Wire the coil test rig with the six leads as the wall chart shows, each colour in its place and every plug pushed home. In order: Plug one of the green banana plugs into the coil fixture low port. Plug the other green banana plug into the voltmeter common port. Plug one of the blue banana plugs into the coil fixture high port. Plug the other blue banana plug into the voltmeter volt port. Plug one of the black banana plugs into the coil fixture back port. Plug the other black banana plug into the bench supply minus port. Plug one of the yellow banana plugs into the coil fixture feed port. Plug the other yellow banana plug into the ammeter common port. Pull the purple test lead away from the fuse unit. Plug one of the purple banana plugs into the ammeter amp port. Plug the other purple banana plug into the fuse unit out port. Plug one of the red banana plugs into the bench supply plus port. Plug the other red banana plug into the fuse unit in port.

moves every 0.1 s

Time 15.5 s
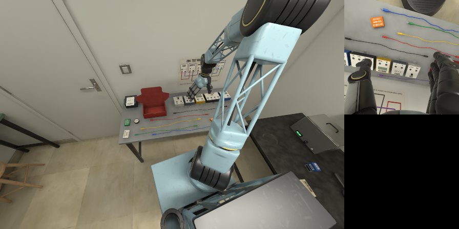C553 R554656425500600500406500465152t500408676i530590678m500590678r470590678e558511338

hold
R500498500
R500492500e500492500
R500484500e500483500
R500476500e500477500
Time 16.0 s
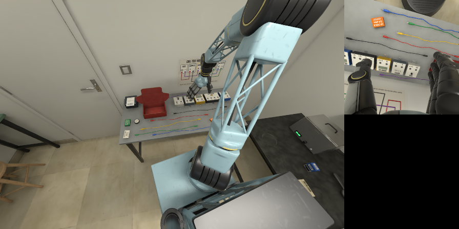C553 R554656425500600500406500465152t500408676i530590678m500590678r470590678e558511338

R500472499e499475497
R500472500e499476497
R500476500e500477499
R500480500e501479501
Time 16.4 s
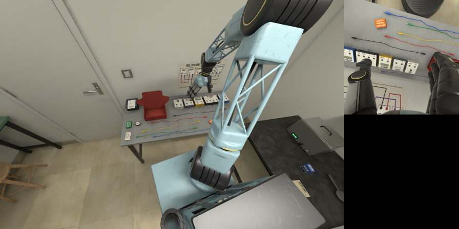C553 R554654425500600500406500465152t500408676i530590678m500590678r470590678e558510337

R500479500e500478501
R500477500e500478500
R500478500e500478500
R500481500e501479501
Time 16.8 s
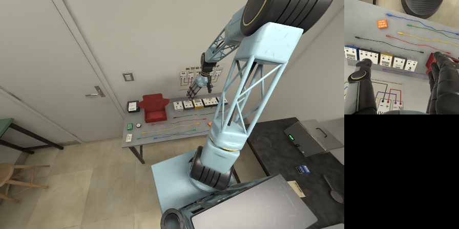C553 R555654425500600500406500465152t500408676i530590678m500590678r470590678e558511337

R500485500e501480504
hold
hold
hold
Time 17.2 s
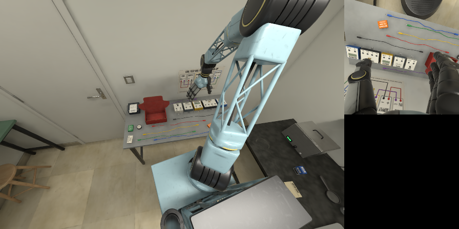C553 R554657425500600500406500465152t500408676i530590678m500590678r470590678e558512339

hold
hold
hold
Ri500502499r500502499
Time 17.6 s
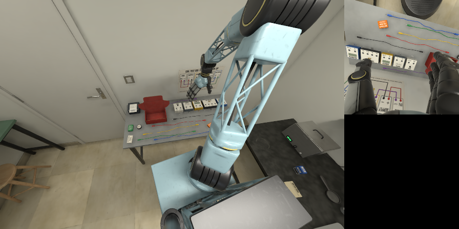C553 R554656425500600500406500465152t500408676i530590678m500590678r470590678e558511338

Ri500510495r500510495
Ri500520490r500520490
Ri500523487r500523487
Ri500524484r500524484
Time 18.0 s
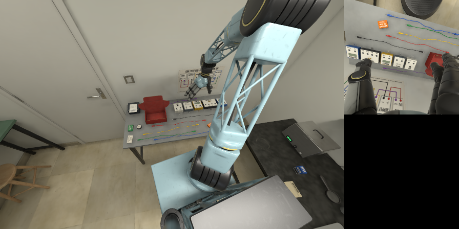C553 R554656425500600500406500465152t500407676i530611668m500590678r470611668e558511338

hold
Ri500510492r500510492
hold
hold
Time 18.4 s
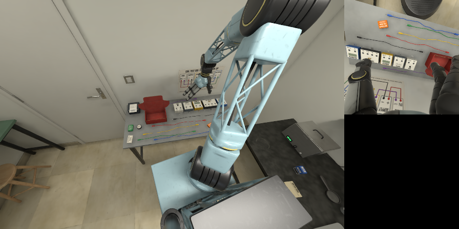C553 R554656425500600500406500465152t500407676i530624658m500590678r470624658e558511338

R500499500500510500500t500503500i500501499m500497500r500501499
R500499500500521500500t500507500m500494500
R500500500500535500500t500509500m500491500
R500500499500544500500t500510500m500490500
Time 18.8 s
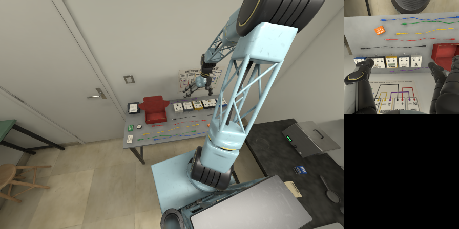C553 R555656425500600500400500500143t500415676i530624657m500582679r470624657e556511339

R500500499500549500500t500510499m500490499
R500499500500550500500t500509499m500490499
R500499500500550499500t500507500m500489500
R500499500500550499500t500506500m500489500
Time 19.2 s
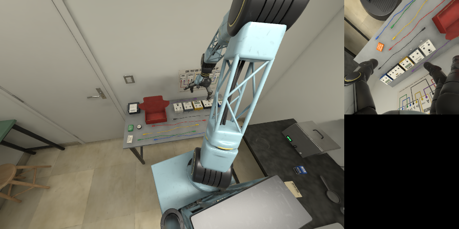C553 R555656425500600500424500565120t500425676i530624657m500569678r470624657e549511339

R500500500500550500500t500506500m500489500
R500500500500550500500t500507500m500489500
R500500500500549500500t500508500m500489500
R499499500500549500500t500508499m500488500
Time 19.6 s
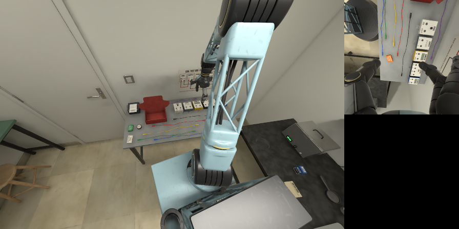C553 R555656425500600499485500599099t500433676i530624657m500555678r470624657e543511340

R500499499500550500500t500509499m500488498
R500500500500550499500t500509500m500488493
R500500500500550499500t500509500m500489488
R498500500500547499500t500510500m500489485
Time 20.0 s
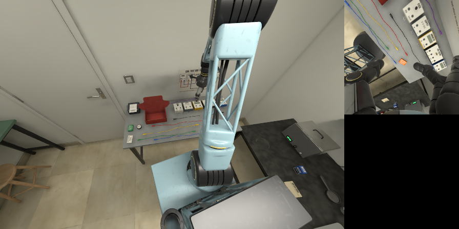C553 R555656425500600499553501585074t500442676i530624657m500539669r470624657e537511341

R493503497500533499500t500510500m500490489
R485508493499518499500t500510497m500490494
R474515489498513498500t500510492m500490498
R465519485497516497500t500511487m500494499
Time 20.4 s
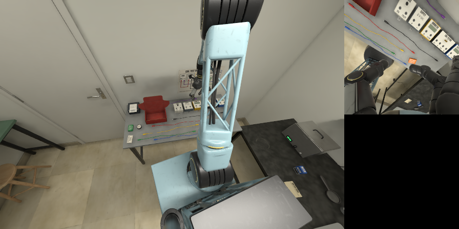C553 R547660421501600497576501565049t500455671i530624657m500527660r470624657e531512341

R460522483496518497500t500510485m500494500
R458522483496518497500t500510489m500495500
R459522483497519497500t500509494
R458522482497519497500t500507498
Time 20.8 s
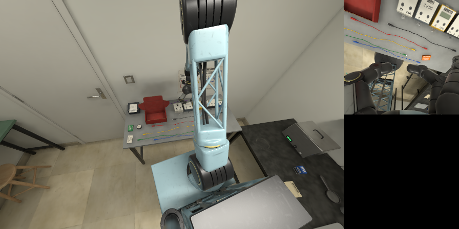C553 R531669414504600491591500542031t500468657i530624657m500522660r470624657e519514344

R459522482496519497500t500506500
R459522482496519497500t500505501
R459523483496519497500t500501501
R459523482496519498500t500502499i500498502m500496498r500498502
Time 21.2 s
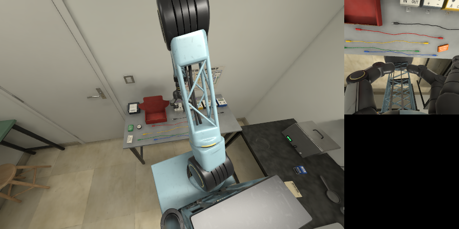C553 R516677407505599485598497519026t500472658i530624657m500522660r470624657e507519346

R459523482495519499500t500501500i500501500m500501500r500501500e478513509
R460523482495519500500m500501500
R460522483495519501500t500503499i500498501m500497499r500498501
R459522482495519501500t500502500i500499500m500501500r500499500
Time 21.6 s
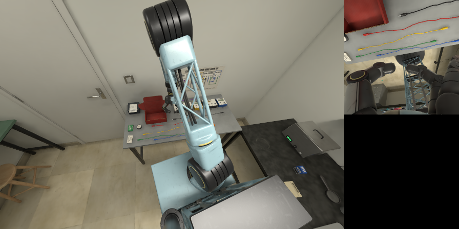C553 R498687399501597476599496489023t500474657i530622660m500520659r470622660e497525349

R459523482495519501500m500499500
R460523483496519501500t500502501i500505496m500502501r500505496
R461523483496519502500i500505496r500505496
R460522482496519502500t500501500
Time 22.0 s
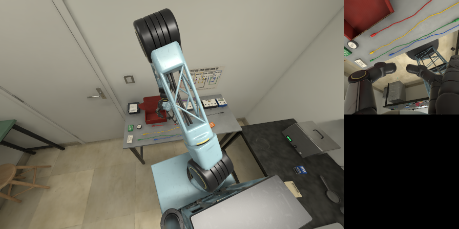C553 R481697391493595471593495463022t500476658i530623659m500521660r470623659e489531353

R460523482495519502500i500503497r500503497
R460523482495519502500
R460523482496519502500
R460523482497519503500
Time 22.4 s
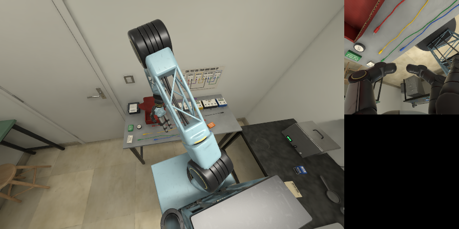C553 R465706384484593467580493440022t500476658i530624657m500521660r470624657e482538355

R460523481497519504500
R461523482497519505500
R461523482497520505500
R461523481497520505500
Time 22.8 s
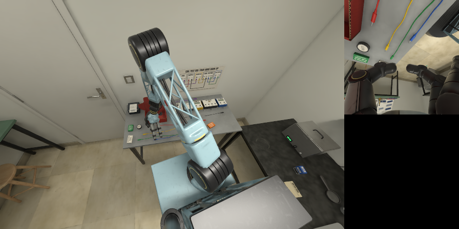C553 R448716376470590469561493421022t500476658i530624657m500521660r470624657e479544360

R460523481497520505500
R461523481497519505500
R461523482497519505500
R463523482498518504500e501523519
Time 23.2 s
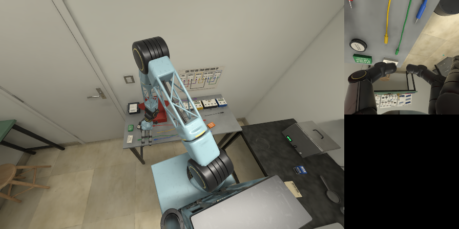C553 R432725368458587474538491408022t500476658i530625657m500521660r470625657e479552367

R471525486498514504500e498526518
R480526490499510503500
R490524496
R497517499
